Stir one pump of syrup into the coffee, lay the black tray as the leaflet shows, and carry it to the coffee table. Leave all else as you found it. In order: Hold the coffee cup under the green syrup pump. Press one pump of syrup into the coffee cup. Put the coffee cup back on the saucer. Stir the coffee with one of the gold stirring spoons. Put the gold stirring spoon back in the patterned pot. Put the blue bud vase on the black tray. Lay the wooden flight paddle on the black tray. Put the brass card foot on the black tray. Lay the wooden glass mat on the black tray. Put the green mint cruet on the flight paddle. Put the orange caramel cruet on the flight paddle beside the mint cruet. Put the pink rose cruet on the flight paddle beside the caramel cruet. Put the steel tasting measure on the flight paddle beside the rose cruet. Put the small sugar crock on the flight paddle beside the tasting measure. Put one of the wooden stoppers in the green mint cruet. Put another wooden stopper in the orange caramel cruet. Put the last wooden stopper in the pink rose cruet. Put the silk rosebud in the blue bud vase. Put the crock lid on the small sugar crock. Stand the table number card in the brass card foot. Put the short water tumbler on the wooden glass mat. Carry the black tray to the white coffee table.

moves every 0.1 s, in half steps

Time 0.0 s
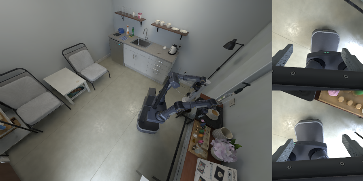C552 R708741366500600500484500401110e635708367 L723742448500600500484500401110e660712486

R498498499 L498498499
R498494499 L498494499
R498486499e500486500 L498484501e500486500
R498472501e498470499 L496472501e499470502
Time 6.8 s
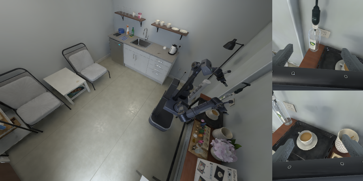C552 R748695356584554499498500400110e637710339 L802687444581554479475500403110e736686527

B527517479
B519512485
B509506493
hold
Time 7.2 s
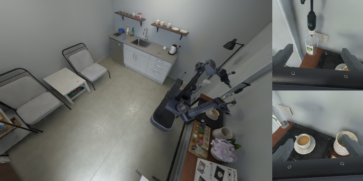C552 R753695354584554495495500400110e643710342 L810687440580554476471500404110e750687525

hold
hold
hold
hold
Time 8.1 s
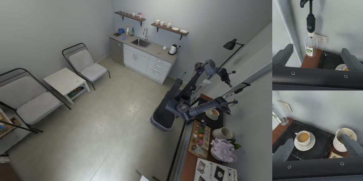C552 R752693354579562496495500400110e646705344 L813685442579553471465500406102e749688527

R495476505501500535500 L559468528495534497460
R493478504501500535500 L557468527495534495460
R493478504501500537500 L555470527495534495460
R500482506501498535500 L551470526495536495460
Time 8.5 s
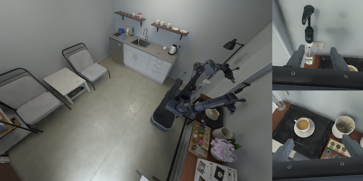C552 R751688355559581497495500400110e656691353 L826678447571550450443499418050e749692532

R513496507500494531500 L550472523495536495460
R522530512499490518500 L550472523497534495464e538510504
R528566513500486506500 L551470526497534495500
R531586514500478500500e489514479 L553466526497534495500
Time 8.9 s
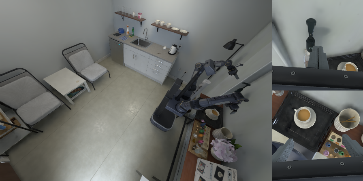C552 R755694357546589501502500400110e662685360 L837672453556546431423498436000e757693533

R533588515499472498500e493512480 L557466527495534495500
R535580517500468500500e504502493 L553470526495528495500
R533566517499466502500 L540478523497520495500
R529556516499466504500 L519488513499510498500
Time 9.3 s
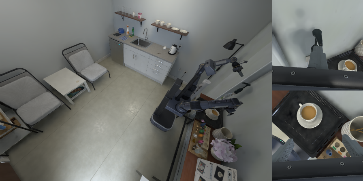C552 R763712361544589511525500403110e663685359 L848666458542542420411499454000e768692527

R526552513497466503500 L505496505
R522552510497464505500
R515552504496464507500
R504552491494468509500
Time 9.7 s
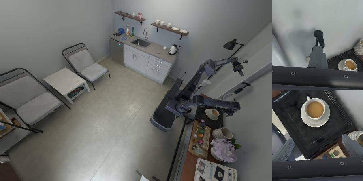C552 R768723363536591520549500413110e672678372 L849666458541542419411500455000e769692526

R491554479491470512500
R472556464488472515500
R462558457488476515500e533494523
R473564468495484505500e518498509
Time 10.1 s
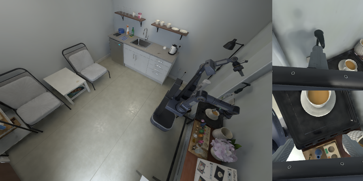C552 R764735356522596519566500425110e682674381 L849666458541542419411499455000e769692526

R494570490506492493500
R518558511515500483500
R533546525519504476500
R537534532522508473500
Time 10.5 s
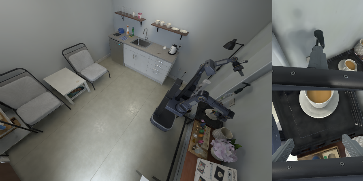C552 R767749357531591527568499426110e684674380 L849666458541542419411499455000e769692526

R538532537524508471500
R540534537524508471500
R540532535524508471500
R539530533524508471500
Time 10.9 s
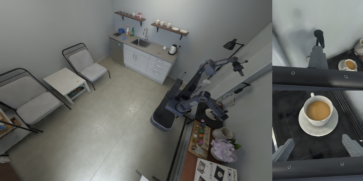C552 R776756365550577540563499422110e688675378 L849666458541542419411499455000e769692526

R537530532524506473500
R532528529521506476500
R527522524518506478500
R515510514510504486500
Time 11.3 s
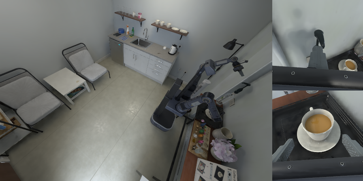C552 R784763370565560548559500419110e698676376 L849666458541542419411499455000e769692526

hold
hold
R498498501
hold
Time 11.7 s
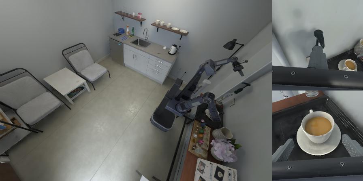C552 R784763371566558548559500419110e698676376 L849666458541542419411499455000e769692526

hold
L494496498
R496498501
L494496498
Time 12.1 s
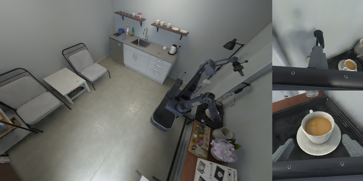C552 R784763371566558548559500419110e698676376 L849666458541542419411499455000e769692526

hold
hold
hold
R506508508e521502507
R521520516
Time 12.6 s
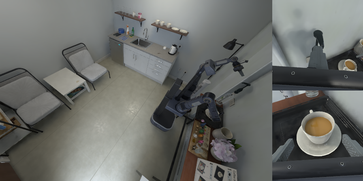C552 R786764372566558548559500419110e700676377 L849665458541542419411500455000e769692526

R535532526
R544538530
R542538529501500498500
R537534526
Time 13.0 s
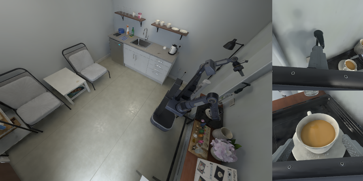C552 R795772378566557548559500419110e713679378 L849665458541542419411499455000e769692526

R529526522
R526522519
R523520516
R519518515e532512512
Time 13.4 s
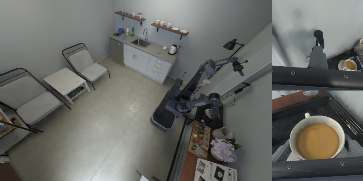C552 R801777383566557548559500419110e721682379 L849665458541542419411499455000e769692526

R508510508
hold
R496498499 L494498498
R498498499500500500474
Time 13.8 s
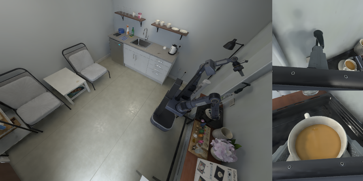C552 R802778383566557548559500419110e723682381 L849665458541542419411499455000e769692526

R498498499
hold
hold
hold
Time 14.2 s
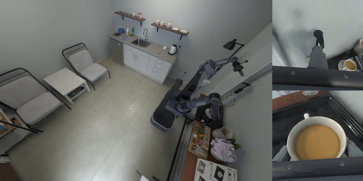C552 R802778383566557548559500419097e723682381 L849665458541542419411499455000e769692526

hold
hold
Re490500481
Re481500462
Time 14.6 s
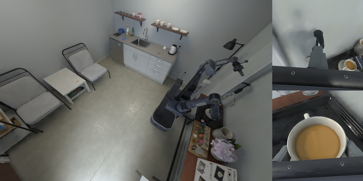C552 R802778384566557548559500419097e722682379 L849665458541542419411499455000e769692526

Re479500455
Re480502458
Re479504460
Re481506462
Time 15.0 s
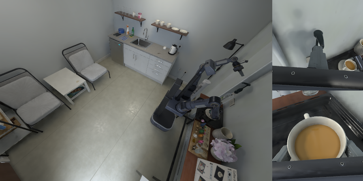C552 R802778384566557548559500419097e718683370 L849666458541542419411499455000e769692526

R496488499
R496472499
R498446501
R498426499
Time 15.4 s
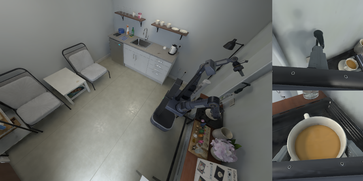C552 R802771383566558548559500419097e712681369 L849665458541542419411499455000e769692526

R498416499
R498414499
R500416506502502499500
R506418516502504499500
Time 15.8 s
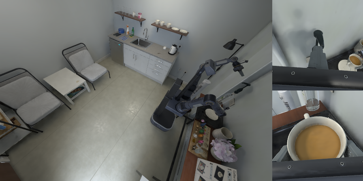C552 R803754384567557548558500419097e701677372 L849665458541542419411499455000e769692526

R516424533501508498500
R525432554500512500500
R533436571501516498500
R536444577501518498500
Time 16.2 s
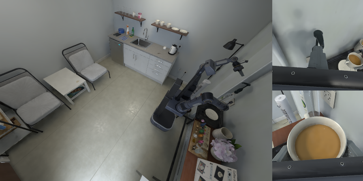C552 R809740397571557541550500413097e696675377 L849665458541542419411499455000e769692526

R538446578501518498500
R538446578500520500500e513492563
R540444578502520501500e514494580
R537446580502520499500
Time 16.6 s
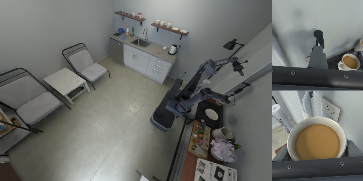C552 R818730413576558530537500407097e698674390 L849666458541542419411499455000e769692526

R538446578501522498500
R536446577501522498500
R535446579501520498500
R535446579501518498500
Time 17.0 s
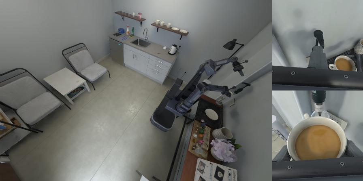C552 R827719431580558518522500402097e702676412 L849665458541542419411499455000e769692526

R534448575501516498500
R531454566502514499500
R524462552502510499500
R515470537501506498500e525516525
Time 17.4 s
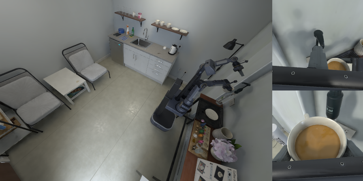C552 R834711444581558511513500401097e708682428 L849666458541542419411499455000e769692526

R506482518e513506505
R498490506501502498500e506502502
R496496501
R496496501
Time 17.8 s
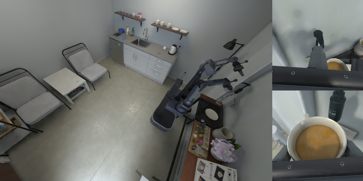C552 R835709446581557510511500401097e709683429 L849665458541542419411499455000e769692526

hold
hold
hold
hold
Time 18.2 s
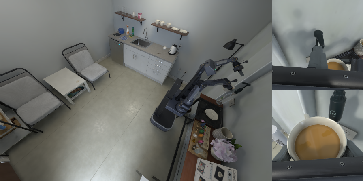C552 R835710446581557510512500401097e709683429 L849665458541542419411499455000e769692526

R511496499 L502500484
R529496501 L510502468
R541496502 L524504446
R545496503 L532506432502500499500
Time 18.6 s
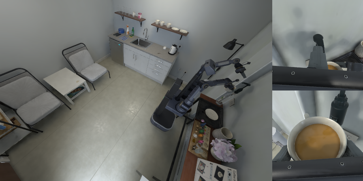C552 R842709446581557509511500401097e716686430 L853667450541542419411499455000e771690522

R540496504501498498500 L533504422
R532496502 L533504422
R516494500 L530504431
L523506442
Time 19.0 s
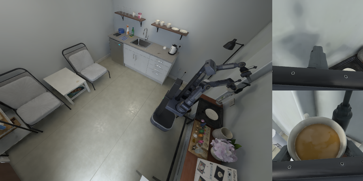C552 R849710447581557510512500401097e724689429 L861668434541543419411500455000e781690513

L511514466
L502522486
L499526498
L496524499
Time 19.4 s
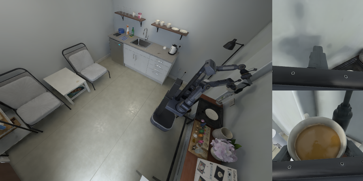C552 R848709447581557510512500401097e724689429 L862673431541542419411500455000e783691513

L496528501
R496496499 L496530499
L498532499
L498534499
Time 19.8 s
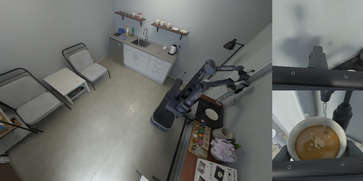C552 R848710447581557510512500401097e724689429 L862678431542541419411501454000e781692516

L498536501
L498536501
L498536499
L498534499
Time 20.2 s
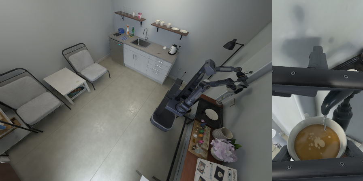C552 R848709447581557510512500401097e724689429 L862683431542541419411501454000e780693519

L498526499
hold
L498518499505502503500
hold
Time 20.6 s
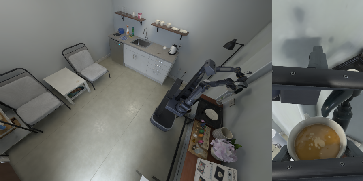C552 R848709447582557510512500401097e724689429 L862683431541540418411501455000e780693520

hold
hold
hold
hold
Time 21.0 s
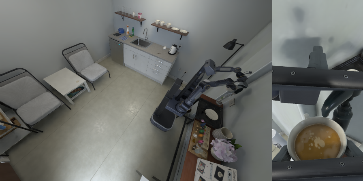C552 R848709447582557510512500401097e724689429 L862683431541540418411501455000e780693520

R497494497
hold
hold
hold
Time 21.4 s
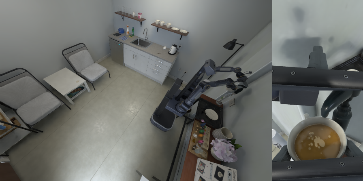C552 R848709447582557510512500401097e724689429 L862683431541540418411501455000e780693520

hold
hold
hold
hold
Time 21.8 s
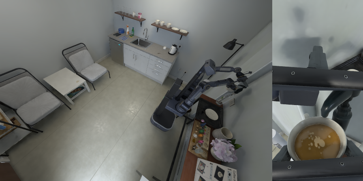C552 R848709447582557510512500401097e724689429 L862683431541540418411501455000e780693520

hold
hold
L498504499
L498490499
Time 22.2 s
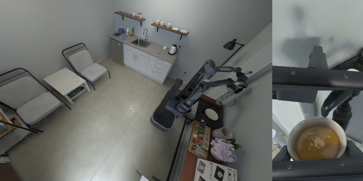C552 R848709447581557510512500401097e724689429 L862682431541541419411500455000e780693519

L498476499
L496470499
L496466499
L496466499
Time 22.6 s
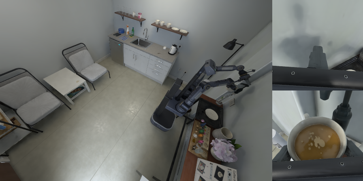C552 R848709447581557510512500401097e724689429 L862675431541542419411500455000e782692516

L496464501
L492464506
L483472527
R492496500 L471478548
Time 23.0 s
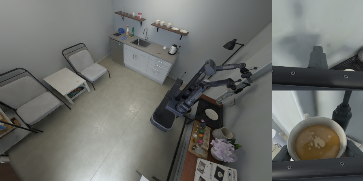C552 R849709447581557510512500401097e724689429 L860669435541543419411500455000e783691513

R478496498 L460484568
R464496497 L453488577
R450496493500500500500 L450488582
R441498487 L452490583
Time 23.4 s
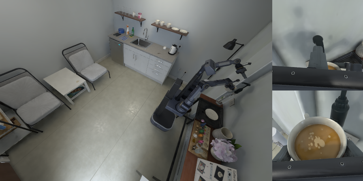C552 R841709446581557510512500401097e717686429 L852666452541543419411501455000e771689521

R442508475500498500500 L459492570
R446520459498494499500 L468494552
R451532440500490500500 L481496524
R454542422500486500500 L492498508
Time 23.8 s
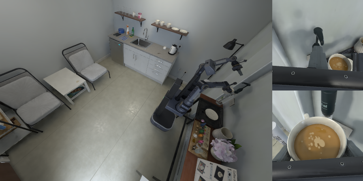C552 R830715436581557515518500402097e706679421 L847666461541543419411500455000e766691526

R454548414499482502500e473470406
R454550416499480502500 L496498499
R452552415500480500500 L496498501
R453548418500478500500
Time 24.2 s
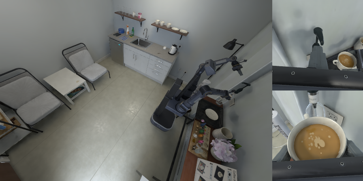C552 R821727418577558526532500405097e700674399 L847666461541543419411500455000e766691527

R452548415500478500500
R452548415500478500500
R451548417500478500500
R453548418501478498500
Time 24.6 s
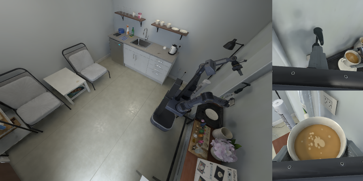C552 R811738400572558539547500412097e696675378 L847666461541543419411500455000e766691527

R453550418501480498500e495508462
R457554421498484499500e503508472
R466556440498488499500e514508477
R476562459500492500500e524510479
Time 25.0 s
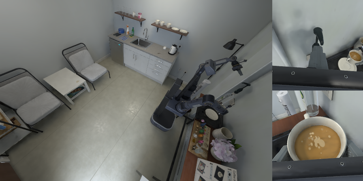C552 R804750385568557546557500418097e697677371 L847665461541543419411500455000e766691527

R485564478500494500500
R492562490
R495564497
R494562498
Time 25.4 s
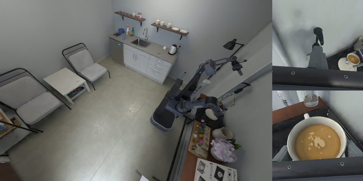C552 R803763383567557548558500419097e704679367 L847666461541543419411500455000e766691527

R494556500
R496542499
R496522499
hold
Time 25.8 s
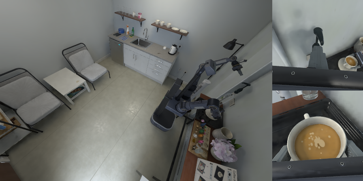C552 R803773383567558548558500419097e710682364 L847666461541543419411500455000e766691527

hold
hold
hold
hold
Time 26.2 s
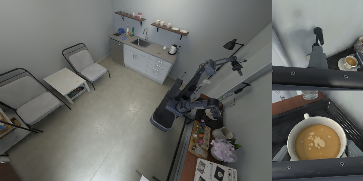C552 R803773383566558548558500419097e710682364 L847666461541543419411500455000e766691527

hold
hold
hold
hold
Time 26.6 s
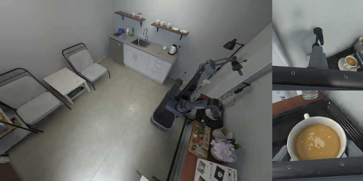C552 R803773383566558548558500419097e710682364 L847666461541543419411500455000e766691527

hold
hold
hold
hold
